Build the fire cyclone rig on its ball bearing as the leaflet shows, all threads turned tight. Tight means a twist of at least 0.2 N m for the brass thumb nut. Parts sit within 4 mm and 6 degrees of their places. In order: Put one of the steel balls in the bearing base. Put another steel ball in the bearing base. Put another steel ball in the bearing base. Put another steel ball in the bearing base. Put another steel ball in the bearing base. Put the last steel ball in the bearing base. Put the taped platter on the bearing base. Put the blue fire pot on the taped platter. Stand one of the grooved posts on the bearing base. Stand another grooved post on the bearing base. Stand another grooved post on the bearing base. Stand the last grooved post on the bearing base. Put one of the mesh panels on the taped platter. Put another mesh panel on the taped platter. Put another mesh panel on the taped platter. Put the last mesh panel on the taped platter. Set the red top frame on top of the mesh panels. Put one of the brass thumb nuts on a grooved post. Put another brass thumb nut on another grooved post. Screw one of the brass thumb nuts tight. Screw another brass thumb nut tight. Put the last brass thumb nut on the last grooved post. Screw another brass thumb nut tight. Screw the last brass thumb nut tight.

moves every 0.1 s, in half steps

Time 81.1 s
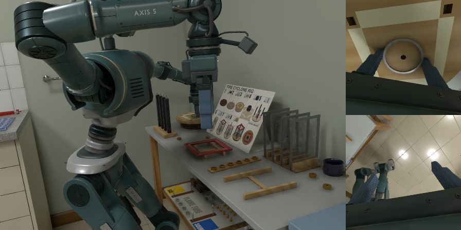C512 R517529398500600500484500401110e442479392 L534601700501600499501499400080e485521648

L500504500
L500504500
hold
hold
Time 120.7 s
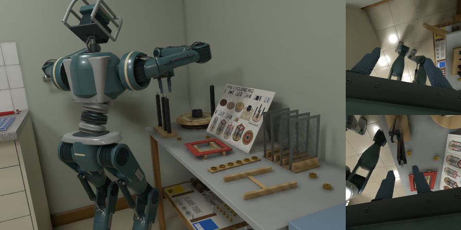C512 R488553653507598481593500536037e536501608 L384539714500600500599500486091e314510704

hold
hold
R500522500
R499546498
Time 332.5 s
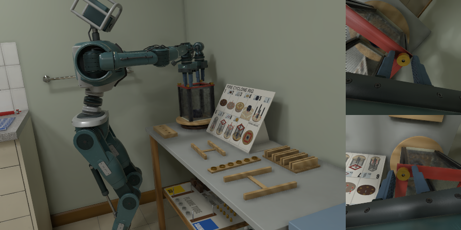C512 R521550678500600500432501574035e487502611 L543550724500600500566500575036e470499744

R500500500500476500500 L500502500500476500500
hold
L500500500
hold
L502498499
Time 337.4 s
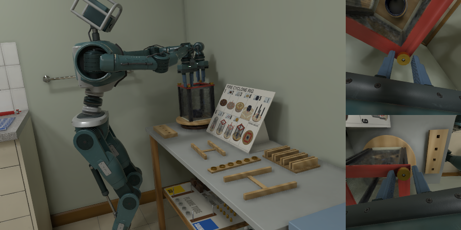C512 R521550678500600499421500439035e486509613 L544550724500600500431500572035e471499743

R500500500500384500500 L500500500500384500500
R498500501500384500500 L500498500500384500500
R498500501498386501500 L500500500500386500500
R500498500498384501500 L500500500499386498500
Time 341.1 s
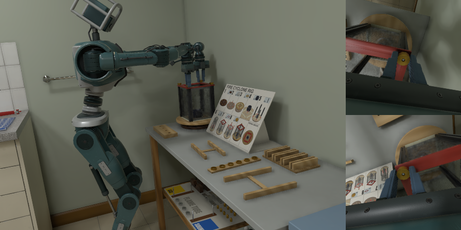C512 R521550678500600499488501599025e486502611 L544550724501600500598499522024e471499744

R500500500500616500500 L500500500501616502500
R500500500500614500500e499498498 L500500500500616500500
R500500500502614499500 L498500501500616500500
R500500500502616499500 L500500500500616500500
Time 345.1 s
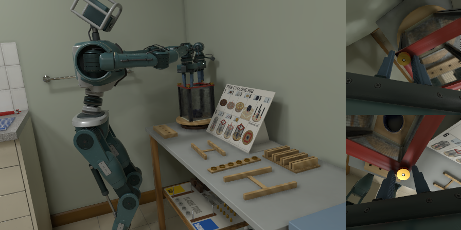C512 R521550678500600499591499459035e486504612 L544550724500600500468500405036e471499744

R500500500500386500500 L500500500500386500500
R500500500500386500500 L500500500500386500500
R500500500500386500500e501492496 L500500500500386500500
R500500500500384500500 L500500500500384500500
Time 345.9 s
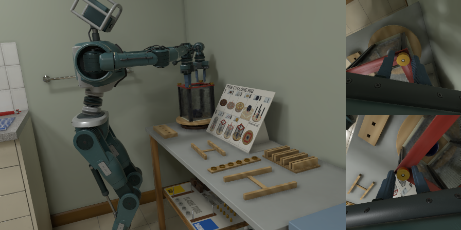C512 R521551678500600500527500596035e486502611 L544550724500600500599500483036e471500743

R502498499500386500500 L500500500500386500500
R500500500500384500500 L500500500500384500500
R498502501500384500500 L500502500500384500500
R500500500500392500500 L500500500500392500500
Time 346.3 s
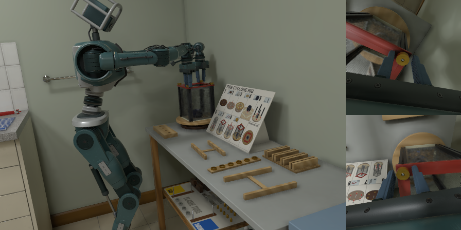C512 R521550678500600500444500583035e487502611 L544550724500600500577500564036e471499743

R500500500500432500500 L500500500500432500500
R500500500 L500500500
hold
L500500500500500500500
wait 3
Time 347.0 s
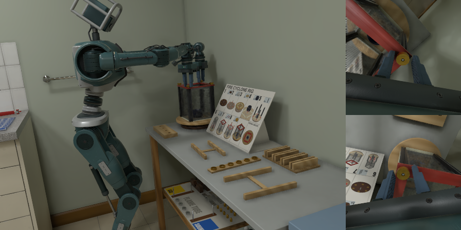C512 R521550678500600500429500571035e487502611 L544550724500600500563500578036e471500743

R500500500500500500465 L499498498500500500465
hold
hold
hold
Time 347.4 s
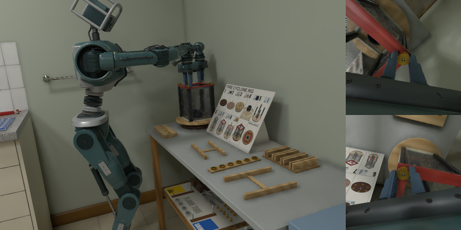C512 R521550678500600500429500571025e487502611 L544550724500600500563500578024e471499743

R500500500500508500500 L498500501500508500500
R500500500499548498500 L500500500500548500500
R500500500499590498500 L500500500500592500500
R499500498500610500500e501496498 L500500500500610500500
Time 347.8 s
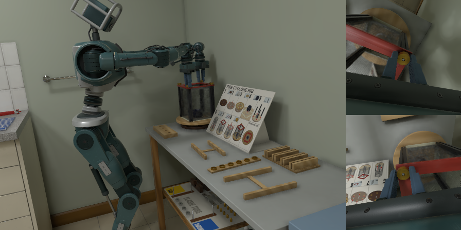C512 R521550678501600500468501595025e487502611 L544550724500600500591500542024e471499743

R500500500500616500500 L500500500500614500500e500496500
R500500500500614500500 L500500500500614500500
R500500500500614500500 L500500500500616500500
R500500500500614500500 L498500501500616500500
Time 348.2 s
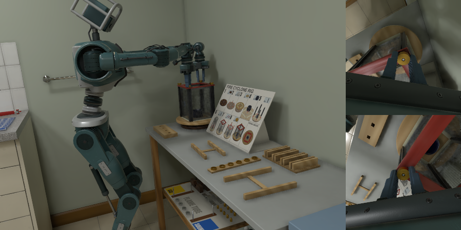C512 R521550678500600499551500586023e486502611 L544550724500600500591500458024e471499743

R500500500500616500500 L500500500500616500500
R500500500500614500500 L500500500500614500500
R500500500500614500500 L500500500500614500500
R499500498500616500500e501504502 L500500500500614500500
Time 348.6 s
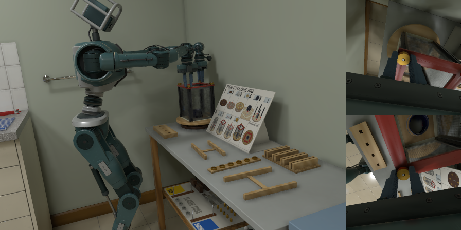C512 R521550678500600499598500518023e486504612 L544550724500600500528500404024e471499744

R500500500500616500500 L500500500501616502500
R499500498500616500500 L500500500501616502500
R499500498500614500500e501502498 L500500500500614500500
R500500500500616500500 L501500502500616500500
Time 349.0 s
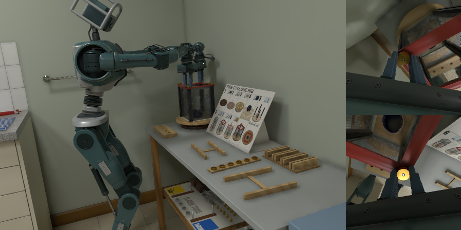C512 R521551678500600500577500437023e486505612 L544550724500600500445500417024e471499743

R500500500500616500500 L501500502500616500500
R500500500500616500500 L500500500500616500500
R500500500500616500500 L500500500500616500500
R500500500500614500500e499502498 L500500500500614500500
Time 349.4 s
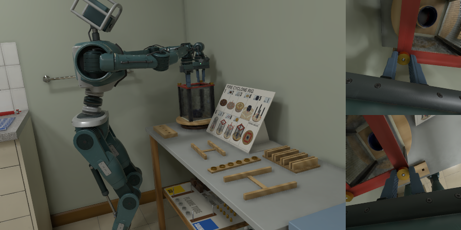C512 R521551678500600500501500400023e486507612 L544550724500600500401500488024e471499743

R500500500500616500500 L500500500500616500500
R500500500500614500500 L500500500500616500500
R498500501499614498500 L500500500500616500500
R500500500499614498500 L500500500500614500500
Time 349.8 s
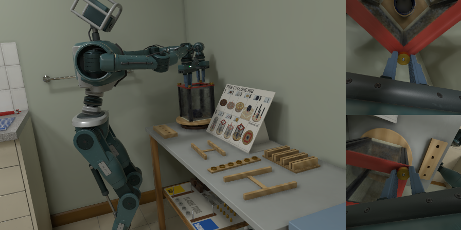C512 R521551678500600500425500434023e486508612 L544550724500600500427500568024e471499743

R500500500500616500500e498506501 L500500500500614500500
R500500500500616500500 L500500500500616500500
R500500500502608499512 L500500500500608500512
R500500500502568499500 L500500500500566500500
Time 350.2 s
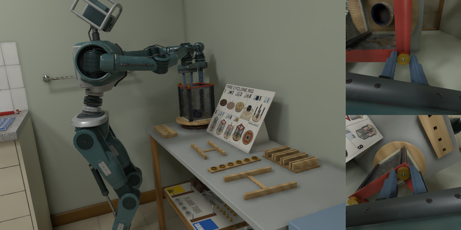C512 R521551678501600500400501508032e485510613 L544550724500600500497500600031e471499743

R500500500500524500500 L500500500500524500500
hold
R500500500500492500500 L500500500500492500500
R500500500500454500500e504488499 L500500500500454500500
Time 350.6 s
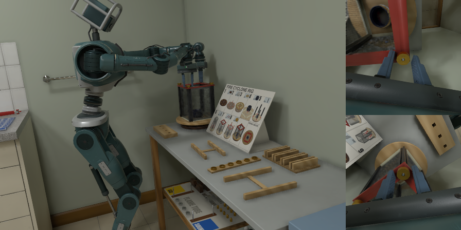C512 R520551678500600500400500506035e485510613 L544550724500600500495500600036e471499743

R500500500500414500500 L499500498500414500500
R500500500500394500500 L500500500500396500500
R500500500500392500500 L500500500500392500500
R500500500500392500500 L498500501500392500500
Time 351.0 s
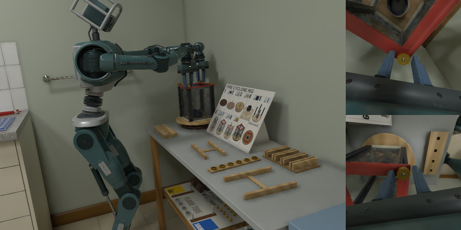C512 R521551678500600500425500434035e486508612 L544550724500600500427500568036e471499743

R500500500500392500500 L498500501500390500500
R500500500500392500500e502490499 L500500500500390500500
R500500500500390500500 L500500500500392500500
R500500500500390500500 L500500500500392500500
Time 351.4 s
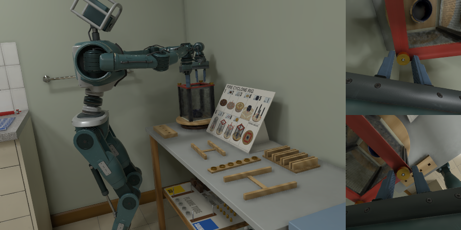C512 R521551678500600500497500400035e486507612 L544550724500600500400500493036e471499743

R500500500500392500500 L500500500500390500500e499492498
R500500500499392498500 L500500500500392500500
R500500500499390498500e502490501 L500500500500392500500
R500500500498392501500 L500500500500392500500
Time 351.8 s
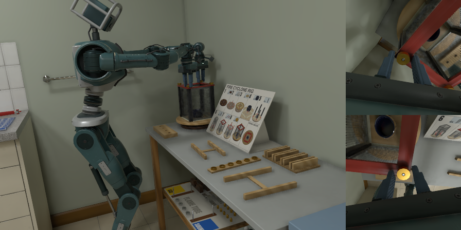C512 R521551678500600500571500429035e486505612 L544550724500600500437500423036e471498743

R500500500498392501500 L500500500500390500500
R500500500500392500500 L500500500500390500500
R500500500500392500500e502492499 L500500500500392500500
R499500498500390500500 L500500500500392500500
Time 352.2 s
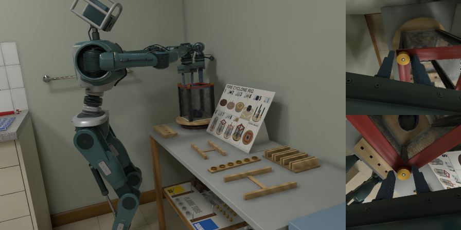C512 R521551678500600499600500503035e486504612 L544550724500600500513500401036e471499743

R500500500500392500500 L500500500500392500500
R500500500500392500500 L500500500500390500500
R500500500500392500500 L500500500500392500500
R500500500500392500500e502492499 L500500500500392500500
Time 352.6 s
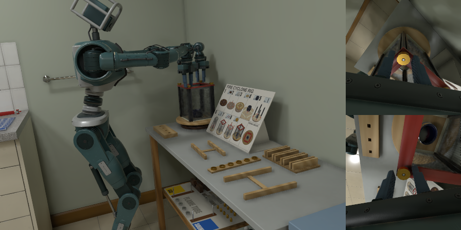C512 R520551678500600500566500575035e486504611 L544550724500600499582499442036e471499743

R500500500498392501500 L500500500500392500500
R502498499498392501500 L500500500500392500500
R500498500500398500500 L500500500500398500500
R500500500502436499500 L500500500500436500500
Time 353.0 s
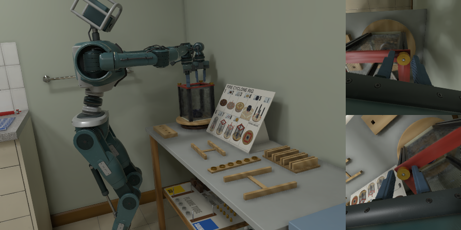C512 R521551678500600499497501600035e486503612 L544550724501600499599499514036e471499744

R500502500500476500500
R500500500 L500500500500496500500
hold
hold
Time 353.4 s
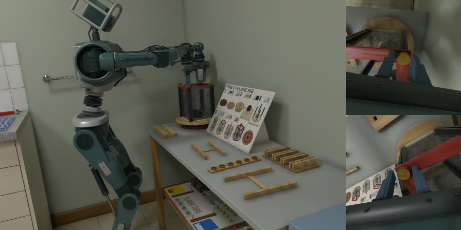C512 R521551678500600499492501600035e486503612 L544550724501600499598499518036e471500744

R500500500502546499500e503492497 L500500500500520500500
R501500502502582499465 L502500499500534500465e501496498
R500500500500560500500 L502500499500524500500
R500500500500522500500 L500500500500510500500
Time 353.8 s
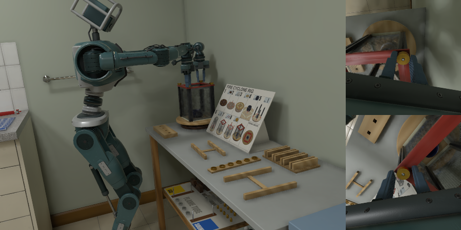C512 R521550678501600499532500595035e487501611 L544550724501600499600499502025e471499744

R500502500 L500502500
hold
hold
hold
hold
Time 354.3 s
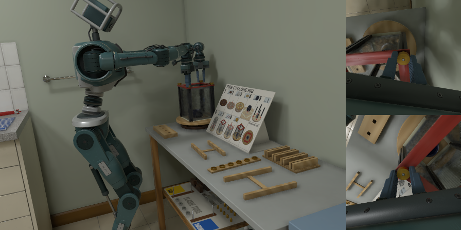C512 R521551678501600500532500595025e487501611 L544550724501600499600499501024e471499743

R500500500500508500500 L500502500500506500500
R500500500500546500500 L500502500502544499500
R500502500500586500500 L500502500502586501500
R500502500500604500500 L501502502501606502500
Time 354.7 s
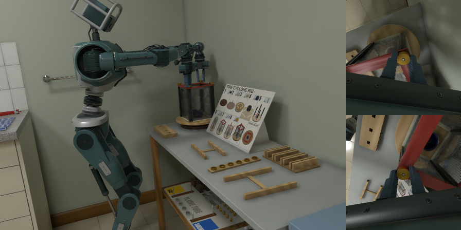C512 R521551678501600499562500579025e486502611 L544550724500600500595500469024e471499743

R500502500500608500500 L500502500500608500500
R500502500500608500500 L500502500500608500500
R500502500500610500500 L500502500500610500500
R500502500499610498500 L500502500500610500500
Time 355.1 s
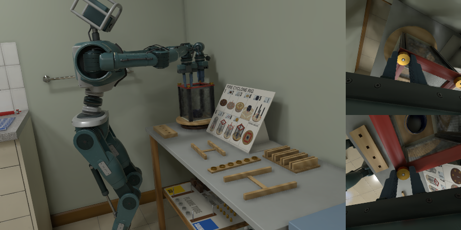C512 R520551678500600499600500510025e486504612 L544550724500600500543500409024e471499743

R500500500499610498500 L500502500500610500500
R500500500500608500500e499498498 L500502500500608500500
R500500500502608499500 L500502500500608500500
R500500500500608500500 L501502502500608500500
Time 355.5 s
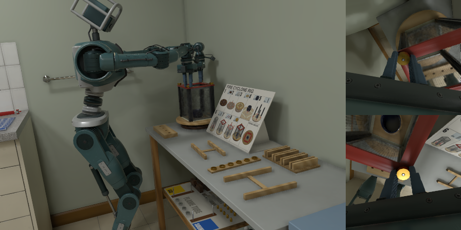C512 R520551678500600499575499434025e486504612 L544550724500600500463500407024e471499743

R500500500500608500500 L501502502500608500500
R500500500500608500500 L501502502500608500500
R500500500500606500500 L500502500500606500500
R500500500500594500500 L500502500500594500500
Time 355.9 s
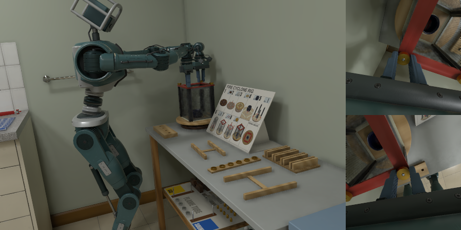C512 R520551678500600499504499400025e486506613 L544550724500600500407500463024e471499743

R500500500500580500500e499502496 L500502500500580500500
R500500500500574500500 L500502500500574500500
R500500500500570500500 L501502502500570500500
R500500500500490500500 L500500500500490500500
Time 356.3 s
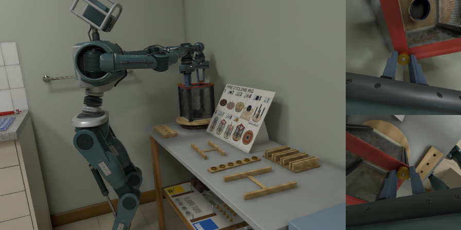C512 R520551678499600499449499414025e486507613 L544550724500600499402500518024e471499743

hold
hold
hold
hold
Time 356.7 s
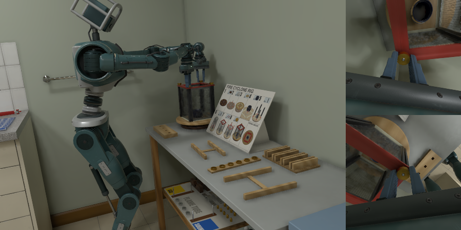C512 R520551678500600499465499406025e486507613 L544550724500600499400500502024e471499743

R500500500500530500500
R500500500499560498500
R500500500499572498500
R499500502502572499500e501498498
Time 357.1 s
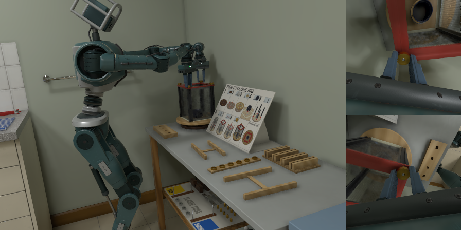C512 R520551678500600499429499429025e486508613 L544550724500600500400500502024e471499743

R500500500502572499500
R502500499500570500500
R500500500500552500500
R498500501500534500500
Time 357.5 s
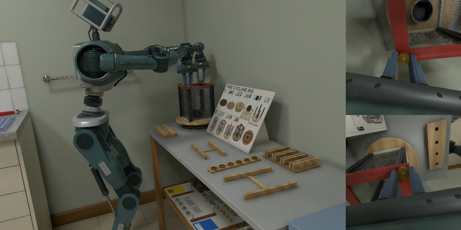C512 R520551678500600500406500466024e486508613 L544550724500600499400500502024e471499743

R499500498500526500500
R500500500500490500500 L500500500500500500500
hold
hold
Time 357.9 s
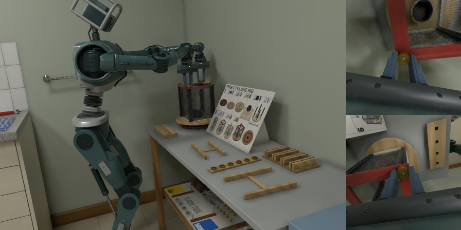C512 R520551678500600500406500465023e486509613 L544550724500600499400500502024e471499743

hold
hold
R500500500500508500500 L500500500500510500500
R500500500500518500500 L500500500502520499500
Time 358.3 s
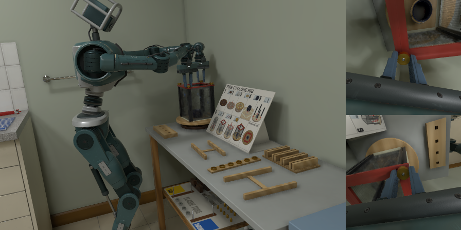C512 R520551678500600500405500468023e485509613 L544550724500600500400500506024e471499743

R500500500500524500500 L500500500502524499500
R500500500500524500500 L500500500500524500500
R502500499500516500500 L498500501500516500500
R502500499
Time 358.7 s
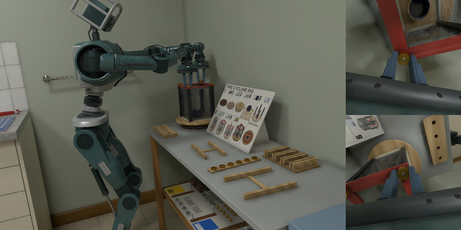C512 R520551678500600500402500480024e485509613 L544550724501600500402501518024e471499743

hold
hold
R502500499499502498513 L498500501500502500512
hold
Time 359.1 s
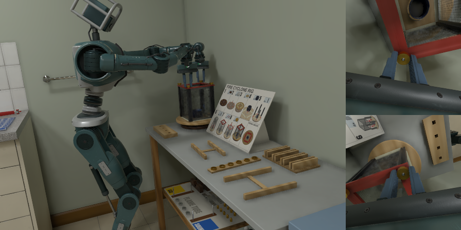C512 R520551678500600499402500481029e485509613 L544550724501600500402501519030e471499743

hold
L500500500
R500488500 L500488500
R500464500 L500466500
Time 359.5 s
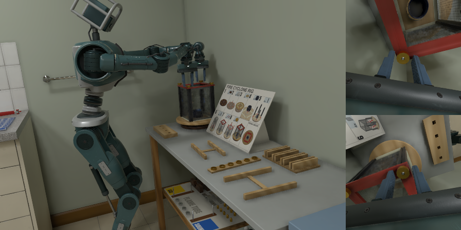C512 R520549678501600499402500481036e485509613 L544548724501600500402501519036e471499744

R494440493e506462490 L492440500
R483424478e516442469 L474424505
R471426456500500500507 L449426512501500502508
R459446435e520442407 L426444518
